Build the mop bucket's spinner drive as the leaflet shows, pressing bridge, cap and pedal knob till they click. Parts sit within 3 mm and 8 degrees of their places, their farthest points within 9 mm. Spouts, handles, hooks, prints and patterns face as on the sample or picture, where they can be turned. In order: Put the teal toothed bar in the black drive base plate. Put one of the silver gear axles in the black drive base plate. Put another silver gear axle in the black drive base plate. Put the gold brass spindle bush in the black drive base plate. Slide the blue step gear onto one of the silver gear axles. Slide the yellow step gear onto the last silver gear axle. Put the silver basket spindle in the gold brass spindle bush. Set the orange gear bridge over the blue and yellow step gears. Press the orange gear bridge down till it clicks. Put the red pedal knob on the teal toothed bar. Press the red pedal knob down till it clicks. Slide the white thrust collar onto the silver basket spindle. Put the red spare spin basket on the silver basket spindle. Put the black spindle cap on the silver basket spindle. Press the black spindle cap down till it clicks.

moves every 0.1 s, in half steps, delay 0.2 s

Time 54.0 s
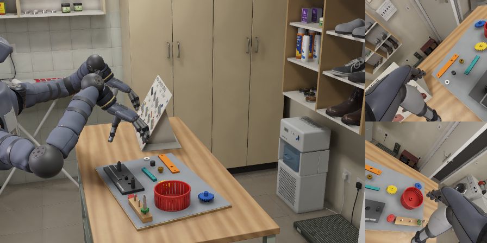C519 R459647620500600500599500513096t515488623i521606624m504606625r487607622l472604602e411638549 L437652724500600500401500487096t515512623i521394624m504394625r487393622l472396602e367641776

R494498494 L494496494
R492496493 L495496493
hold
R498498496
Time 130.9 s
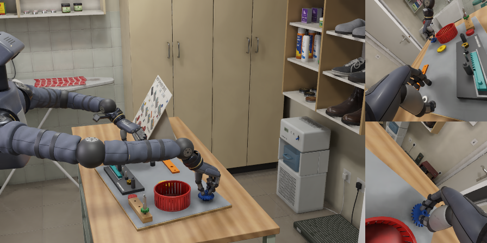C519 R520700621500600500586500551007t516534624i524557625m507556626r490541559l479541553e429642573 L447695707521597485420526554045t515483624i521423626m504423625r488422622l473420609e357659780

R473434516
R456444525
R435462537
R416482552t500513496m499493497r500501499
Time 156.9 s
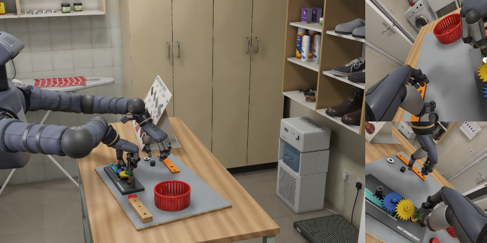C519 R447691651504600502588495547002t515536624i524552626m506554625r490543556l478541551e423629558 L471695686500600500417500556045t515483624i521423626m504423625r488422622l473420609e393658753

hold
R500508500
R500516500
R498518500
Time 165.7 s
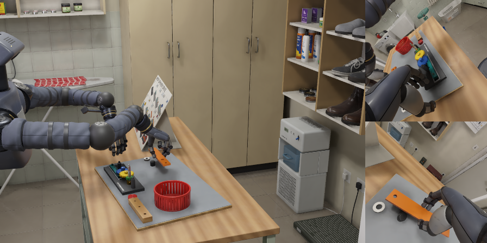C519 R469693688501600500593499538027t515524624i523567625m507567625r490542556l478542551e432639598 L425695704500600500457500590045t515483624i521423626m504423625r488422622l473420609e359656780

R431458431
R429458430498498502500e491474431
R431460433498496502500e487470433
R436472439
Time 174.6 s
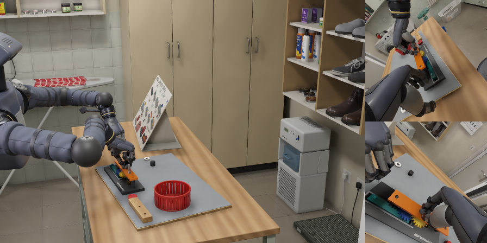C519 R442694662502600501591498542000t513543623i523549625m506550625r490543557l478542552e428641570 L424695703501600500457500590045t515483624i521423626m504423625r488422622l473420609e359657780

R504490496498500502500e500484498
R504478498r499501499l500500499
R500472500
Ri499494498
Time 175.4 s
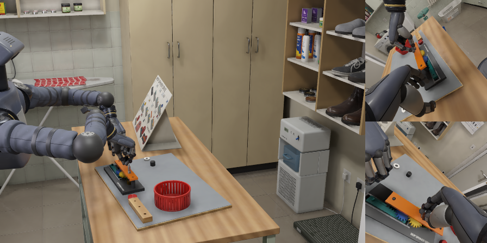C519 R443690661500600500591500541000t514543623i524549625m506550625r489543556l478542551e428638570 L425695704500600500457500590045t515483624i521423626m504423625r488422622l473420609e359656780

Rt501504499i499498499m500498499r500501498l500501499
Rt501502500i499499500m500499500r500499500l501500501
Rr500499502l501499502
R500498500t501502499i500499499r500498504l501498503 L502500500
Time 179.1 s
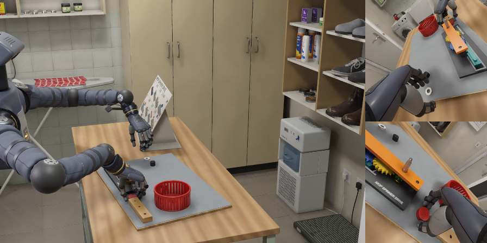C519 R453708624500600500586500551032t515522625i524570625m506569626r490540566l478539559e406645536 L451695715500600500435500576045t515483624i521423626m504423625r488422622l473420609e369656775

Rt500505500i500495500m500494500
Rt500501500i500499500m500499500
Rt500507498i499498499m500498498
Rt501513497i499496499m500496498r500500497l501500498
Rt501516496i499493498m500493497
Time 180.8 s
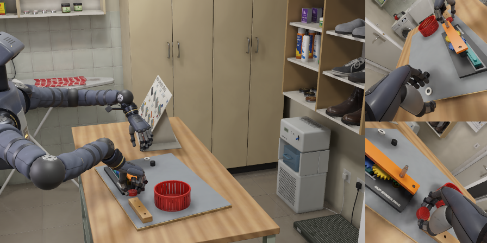C519 R453699625500600500586500551027t515525624i524567625m506567625r490541558l478541552e406640535 L451695715500600500435500576045t515483624i521423626m504423625r488422622l473420609e369656775

R485440537
R478446552r499501499
R468456572e546474554
R463468587
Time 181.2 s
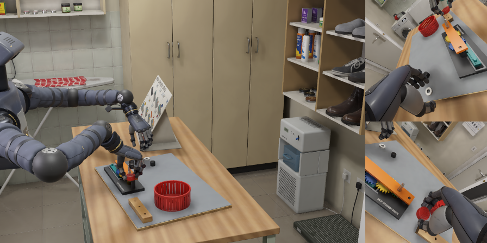C519 R450685631501600500586500551027t515525624i524567625m506567625r490542557l478541552e411636540 L451695715500600500435500576045t515483624i521423626m504423625r488422622l473420609e369656775

R458480597 L500500500
R458488599 L500500500
R458490597e548484602
R458490597
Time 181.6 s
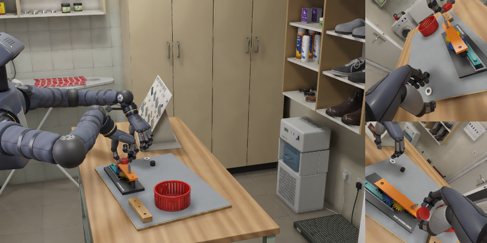C519 R442679650500600500586500551027t515525624i524567625m506567625r490542556l478542551e423632558 L451695715500600500435500576045t515483624i521423626m504423625r488422622l473420609e369657775

R458490597
R458492597
R461500589
R466512578e507500595
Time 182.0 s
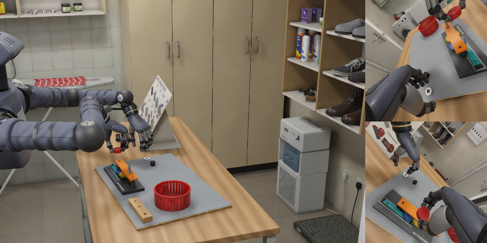C519 R433677671500600500586500551027t515525624i524567625m506567625r490542556l478542551e431630582 L451695715500600500435500576045t515483624i521423626m504423625r488422622l473420609e369656775

R476528556
R485538533
R493546515
R496550506
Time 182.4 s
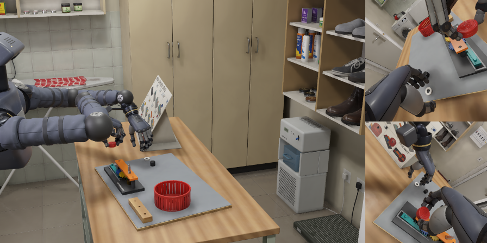C519 R426681686500600499586500551027t515525624i524567625m506567625r490542556l478542551e432632597 L451695715500600500435500576045t515483624i521423626m504423625r488422622l473420609e369657775

R498552502
R500552500e498524506
R500546500500500498500
R500536500i498492498m501493498
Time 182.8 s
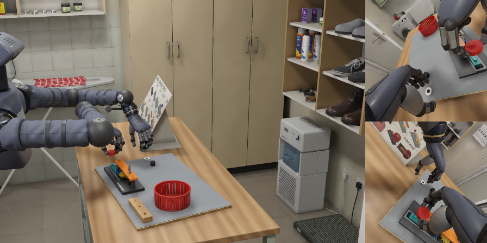C519 R426693688500600499586500551027t515525624i524567625m506567625r490542556l478542551e432638599 L451695715500600500435500576045t515483624i521423626m504423625r488422622l473420609e369656775

R500522498
hold
hold
hold
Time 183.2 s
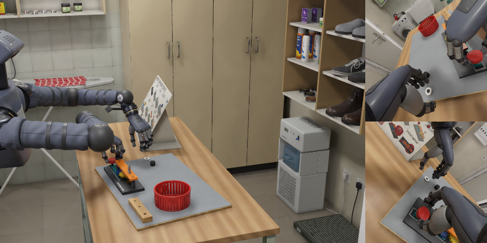C519 R426698688501600500586499551027t515525624i523567625m507567625r490542556l478542551e432641599 L451695715500600500435500576045t515483624i521423626m504423625r488422622l473420609e369655775

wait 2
R498504500500500502500
R498508500500500504500
R498510500
R500508500
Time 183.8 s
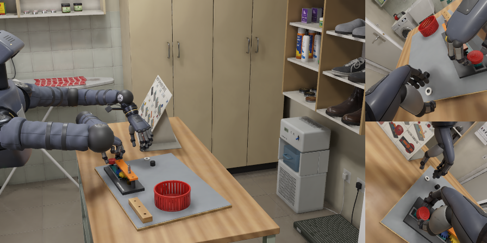C519 R426699688500600500586501551027t515525624i523567625m507567625r490542556l478542551e432642599 L451695715500600500435500576045t515483624i521423626m504423625r488422622l473420609e369655775

hold
hold
R498500500
hold
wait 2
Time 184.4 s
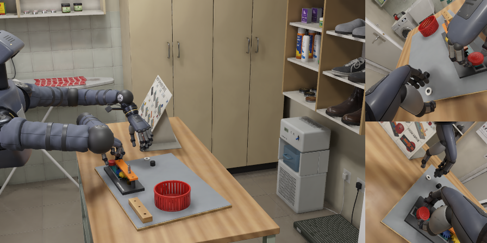C519 R425700688499600500586501551027t515525624i523567625m507567625r489542556l478542551e432642599 L451695715500600500435500576045t515483624i521423626m504423625r488422622l473420609e369655775

R500504500
R500506500t501511498i500494499m499495499
Rt500504500i500498500m500498500
Rt500499500i500501500m500501500
R500500500t500498500i499502500m501502500
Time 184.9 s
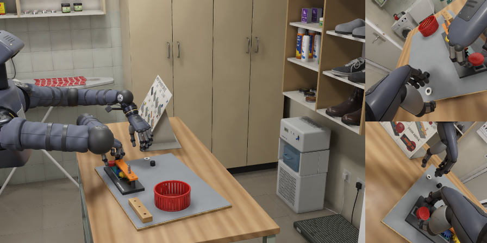C519 R425701688499600500586501551028t515524625i524568626m506567626r490542556l478542551e431643599 L451695715500600500435500576045t515483624i521423626m504423625r488422622l473420609e369655775

Rt500497500i499504500m500503500
Rt500496500i500504500m500504500
Rt500495500i500505500m500506500r500499502l500499502
Rt500497500r500498506l501497503
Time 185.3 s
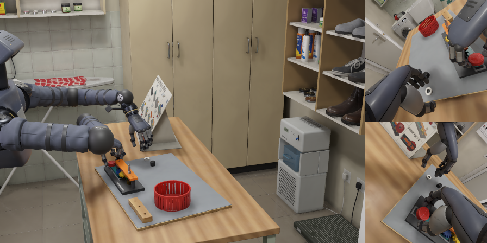C519 R425701688499600500586501551035t515521625i523571626m507570626r490542556l478542551e431643599 L451695715500600500435500576045t515483624i521423626m504423625r488422622l473420609e369655775

Ri500503500r500500505l501498505
Rr500499503l501499503
Rr500500502
Rr500500502l500500502
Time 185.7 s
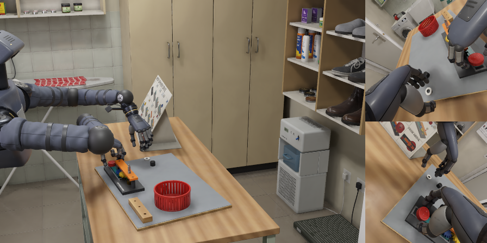C519 R425701688499600500586501551042t514518625i523575626m507575626r490541562l479539556e431643599 L451695715500600500435500576045t515483624i521423626m504423625r488422622l473420609e369655775

R500500498r500500502
Rr500500502
Rr500500502l501500502
R500498500
R500490500
R500482500r500499501
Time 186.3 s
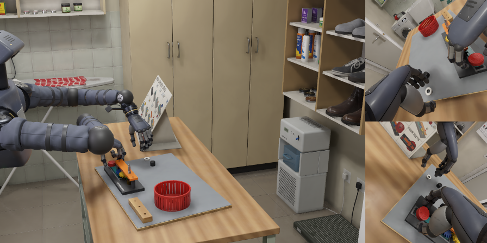C519 R426701688499600500586501551042t514518625i523575626m507575626r490541565l479539559e431643599 L451695715500600500435500576045t515483624i521423626m504423625r488422622l473420609e369655775

R498480500
R498484500500500498500
R498490500
hold
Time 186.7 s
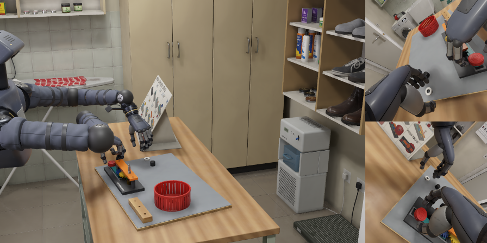C519 R425697688500600500586500551042t514518625i523575626m507575626r490540566l479539559e432641599 L451695715500600500435500576045t515483624i521423626m504423625r488422622l473420609e369655775

hold
Rt501505500i500495500m499495500
Rt501506500m499494500
Rt500506500i500494500m500494500
Rt500505500i500494500m500494500
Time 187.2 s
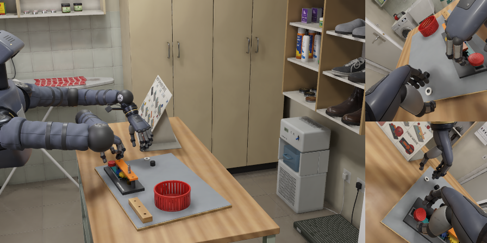C519 R425697688500600500586500551035t515521625i523572626m506571626r490540566l479539559e432641599 L451695715500600500435500576045t515483624i521423626m504423625r488422622l473420609e369655775

Rt500505500i500494500m500494500
Rt500505500i500494500m500494500
Rt500505500i500494500m500494500
Rt500505500i500494500m500494500
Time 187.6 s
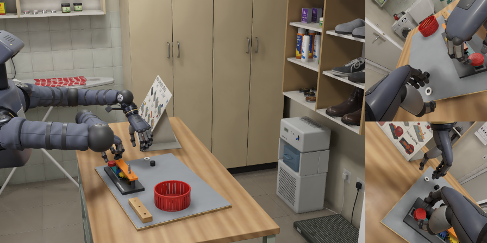C519 R425697688500600500586500551024t515527625i523566626m506565626r490540566l479539559e432641599 L451695715500600500435500576045t515483624i521423626m504423625r488422622l473420609e369655775

Rt500505500i500494500m500494500
Rt500506499i500494499m500494499
Rt500506499i500494499m500494499
Rt500505500i500494500m500494500
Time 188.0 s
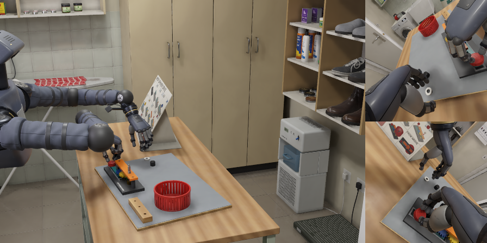C519 R425697688500600500586500551010t515533625i523558626m506558626r490540566l479539559e432641599 L451695715500600500435500576045t515483624i521423626m504423625r488422622l473420609e369655775

hold
Rt500503500i500496500m500497500
Rt500505500
Rt500502499m500499499
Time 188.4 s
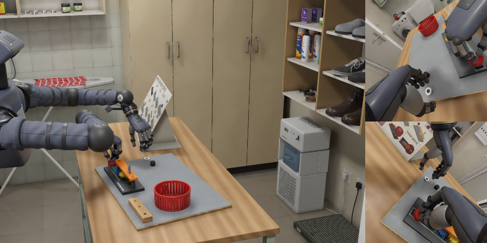C519 R425697688500600500586500551000t515538625i523552626m506551626r490540566l479539559e432641599 L451695715500600500435500576045t515483624i521423626m504423625r488422622l473420609e369655775

Rt500506498i499496499m500497498r500500499l500500499
Rt501511496i499494498m500495497r500500497l500500497
Rt501514495i498493497m499494497l501500497
R500502500t500506498i499497499m499498499r500500497l501501497
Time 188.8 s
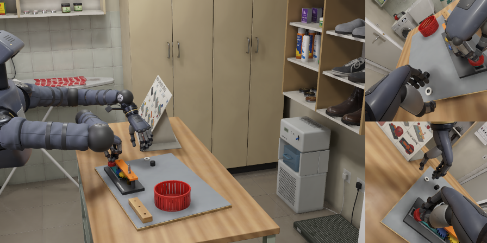C519 R425697688500600500586500551000t515541624i523550626m506550625r490540565l479539559e432641599 L451695715500600500435500576045t515483624i521423626m504423625r488422622l473420609e369655775

R500508500t500502499i499499499r500500497l501501498
R500514500l500501498
R500522500r500501498
R500532498t501508498i499496499m500497499
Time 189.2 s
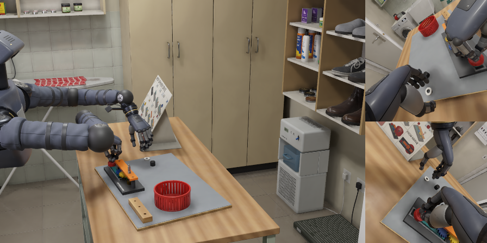C519 R425698688500600500586500551000t515541624i523550625m506549625r490540562l479540555e432642599 L451695715500600500435500576045t515483624i521423626m504423625r488422622l473420609e369655775

R500542498t502514495i499494498m500495497r500501498l500501499
R500550498r500501498l500501498e498520502
R500552498m500495497r500501497e498518504
Rl500501498
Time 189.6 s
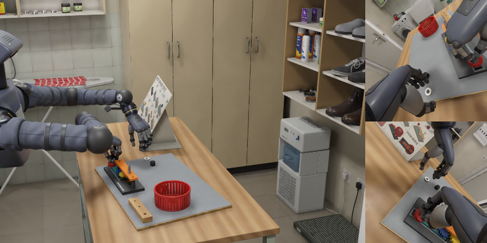C519 R425698688501600502586498551000t514541624i523549625m506548624r490541560l478541554e431642599 L450694715500600500435500576045t515483624i521423626m504423625r488422622l473420609e369655775

hold
Rr500501498
hold
R500542498
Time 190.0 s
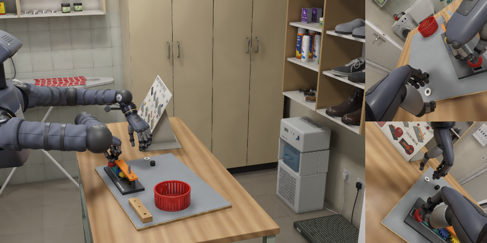C519 R425698688502600502586498551000t514541623i523548625m506548624r490542556l478542551e432642599 L450694715500600500435500576045t515483624i521423626m504423625r488422622l473420609e369656775

R500530498
R500510498
R500492498
R498480498l500500499
R498474498
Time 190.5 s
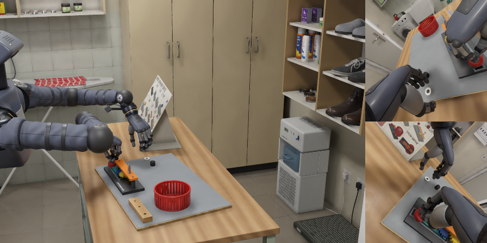C519 R426698688500600500586500551000t515542623i524549625m506549624r490543556l478542551e432641599 L451695715500600500434500576045t515483624i521423626m504423625r488422622l473420609e369656775

R498482498
hold
hold
hold
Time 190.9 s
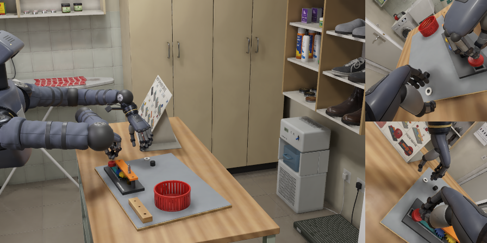C519 R425694687500600500586500551000t515542623i524549625m506549624r490543556l478542551e432640598 L451695715500600500435500576045t515483624i521423626m504423625r488422622l473420609e369655775

hold
Rt500504499i499498499m500499500r499501499l500501499
Rt500502500i499499500r500500501l501500501
Rt501502499m499500500r500499502l501499502
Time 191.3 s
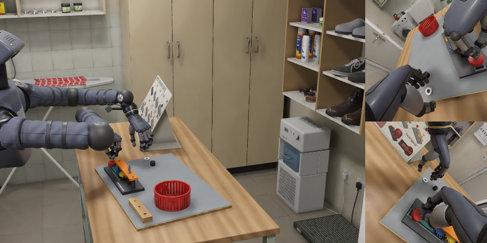C519 R425694687500600500586500551000t515542623i524549625m506549624r490543556l478542550e432639598 L451695715500600500435500576045t515483624i521423626m504423625r488422622l473420609e369655775

Rt501502499i500499500r500499502l500499501
R502498502t500495500i501506501m500507501r500499502l500500502
R502498504t500483501i503520502m501520501r500499506l501498505
R502502502t500476501i501525501m501525501r500499505l501497505
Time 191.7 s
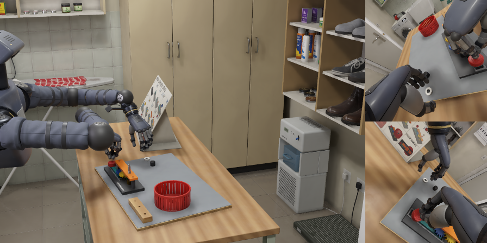C519 R425694688500600500586500551000t515541624i524550626m506550625r490542557l478541552e432639599 L451695715500600500435500576045t515483624i521423626m504423625r488422622l473420609e369655775

R500508500t500479500i500522498m500521499l501498505
R500508500i498513498r500500502l500499504
R500504500m500505500r500500502l500500502
Rr500500502l500500502
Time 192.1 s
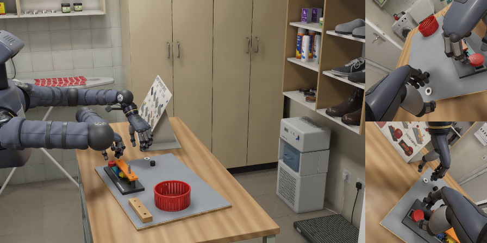C519 R426695688500600500586500551044t515517624i525576626m506577625r490541563l479539558e432640599 L451695715500600500435500576045t515483624i521423626m504423625r488422622l473420609e369655775

Rr500500502
hold
hold
hold
hold
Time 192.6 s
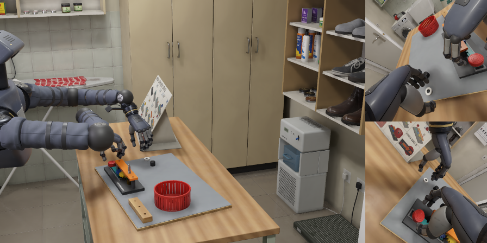C519 R426695688500600500586500551048t515515624i524578626m506578626r490541565l478539560e432640599 L451695715500600500435500576045t515483624i521423626m504423625r488422622l473420609e369655775

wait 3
R500512498e500500500
R500526498
R500530500
R500526500
R498516500
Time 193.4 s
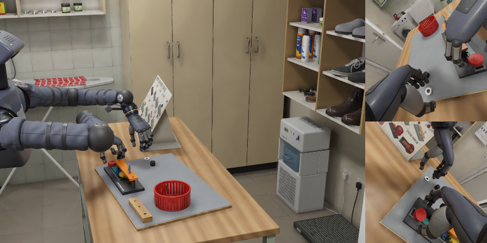C519 R426700688500600500586500551048t515515624i524578626m506578626r490541565l478539560e432642599 L451695715500600500435500576045t515483624i521423626m504423625r488422622l473420609e369656775

hold
hold
Rt500504501i500495500m500495500
Rt500505501i500494500
Rt500505500i500494500m500494500
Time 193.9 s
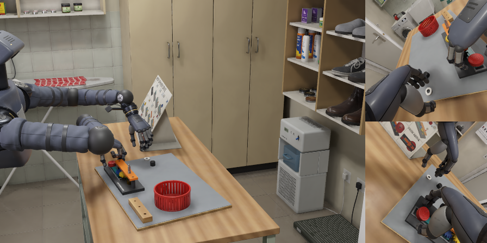C519 R426702688500600500586500551048t515515624i524578626m506578626r490541565l478539560e431643599 L451695715500600500435500576045t515483624i521423626m504423625r488422622l473420609e369656775

Rt500505500i500494500m500494500
Rt500505500i500494500m500494500
Rt500505500i500494500m500494500
Rt500505500i500493500m500494500
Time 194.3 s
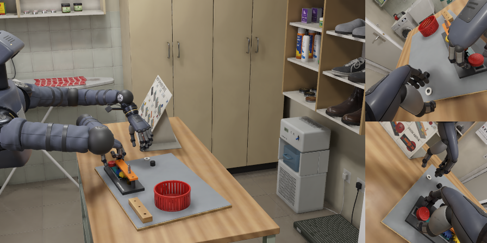C519 R426702688500600500586500551034t515521625i524570626m506571626r490541565l478539560e431643599 L451695715500600500435500576045t515483624i521423626m504423625r488422622l473420609e369656775

Rt500500499i500499500m500497500
Rt500507499i500496499m500498499l500500499
Rt501513497i499494498m500496498r500500497l501500497
Rt501515497i499493498m500495498
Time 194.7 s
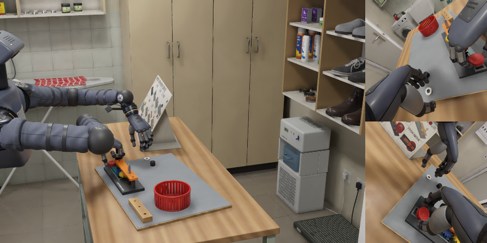C519 R426702688500600500586500551029t515522625i524567626m506566626r490541565l478539560e431643599 L451695715500600500435500576045t515483624i521423626m504423625r488422622l473420609e369656775

Rm500495498r500500497l501501497
Rt501515497i499492498m499494498r500500497l501501497
hold
Rr500500497l500500498
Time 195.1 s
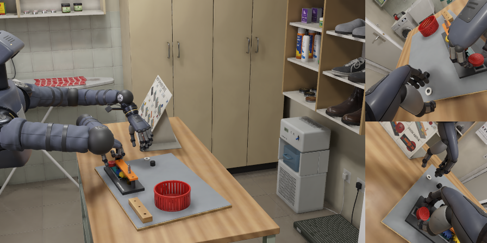C519 R426702688500600500586500551027t515524625i524566626m506566625r490541562l479540556e431643599 L451695715500600500435500576045t515483624i521423626m504423625r488422622l473420609e369656775

Rm500494498r500500497l500500498
R500500498498500500500
R502500498496500502500t502514497r500501497l500501498
R502500496
R502500494
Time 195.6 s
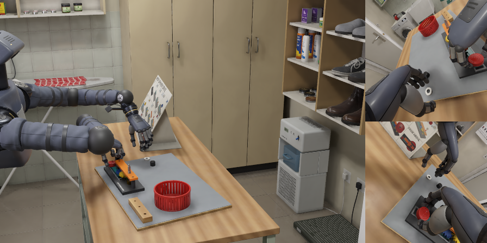C519 R426702688500600499586501551027t515524625i524566626m506566625r490541558l479540553e431643599 L451695715500600500435500576045t515483624i521423626m504423625r488422622l473420609e369656775

Rr499501499l500501499
Rt501511497i499494498m500495498
Rt500504499i500498499m500498499r500501500
Rt500499500i500501500m500501500r501499500l500499501
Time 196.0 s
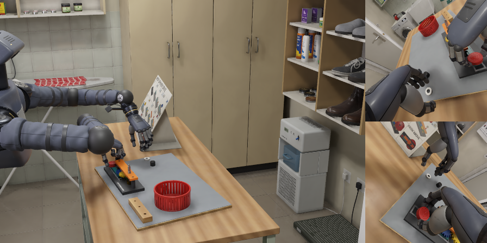C519 R426702687499600498586502551027t515524625i524566626m506566625r490542556l478541552e431643599 L451695715500600500435500576045t515483624i521423626m504423625r488422622l473420609e369656775

Rt500498500i500502500m500502500
Rt500497500i500503500m500504500
Rt500496500i500504500m500505500
Rt500495500i500508500m500507500r500498502l500500502
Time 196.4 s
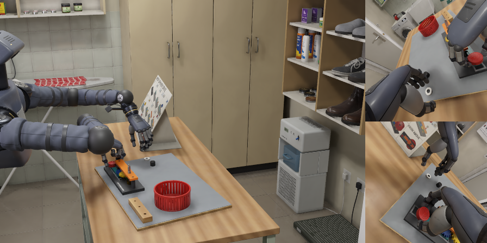C519 R426702687499600498586502551033t515521625i524569626m506569625r491541557l478540552e431643599 L451695715500600500435500576045t515483624i521423626m504423625r488422622l473420609e369656775

Rt500497500i499506500r499499506l501500503
Rt500499500l501499503
Rr500500504l501498503
R500498500r500500502l501498503
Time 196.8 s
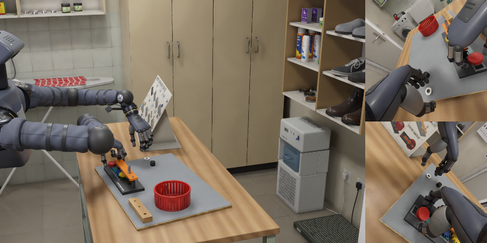C519 R426702687499600498586502551043t515518625i524576626m506575625r490540561l479540555e432643599 L451695715500600500435500576045t515483624i521423626m504423625r488422622l473420609e369656775

R500488500r500500502
R500476500r500500502
R500470500r500500502l500500501
R500474500l500501501
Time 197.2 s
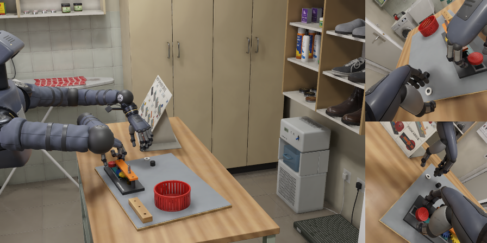C519 R426699687499600498586502551043t515518625i524576626m506575625r490540564l479538558e432642598 L451695715500600500435500576045t515483624i521423626m504423625r488422622l473420609e369656775

R500484500r500501501
R500494498l500501501
hold
R500500500
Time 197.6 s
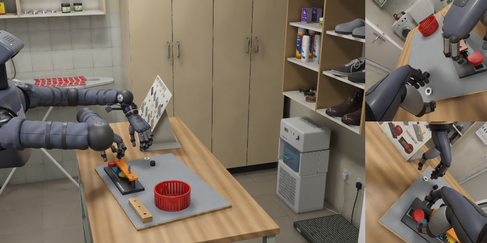C519 R426695687499600498586502551043t515518625i524576626m506575625r490540565l479539559e432640598 L451695715500600500435500576045t515483624i521423626m504423625r488422622l473420609e369656775

hold
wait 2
R496506500502500498500
R494512500504500498500t500505500i500495500m500496500e500502496
Rt500506500i500494500m500495500
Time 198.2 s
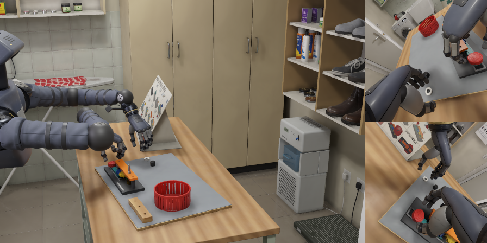C519 R426696687500600498586501551043t515518625i524576626m506575625r490540566l479539559e432640598 L451695715500600500435500576045t515483624i521423626m504423625r488422622l473420609e369656775

Ri500494500m500495500
R500500500t500505500i500494500m500495500
Rt500505500i500494500m500495500
Rt500505500i500494500m500495500
